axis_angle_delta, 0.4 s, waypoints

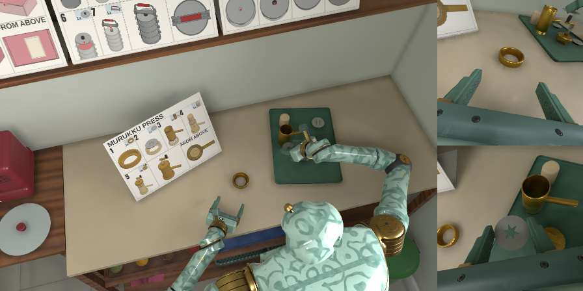R 561 -161 133, 62 20 -76, 30 -96 -1, 53. L 445 134 52, 71 -59 -38, -63 -77 1, 88. Base. Camera -80 314 1467, 48 -14 -86, -33 -94 -3

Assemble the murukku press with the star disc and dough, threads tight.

right position: -3.9 14.1 -1.3; rotation: -0.02 0.00 1.00 11.3; gripper: 4.4
left position: 0.0 0.0 0.0
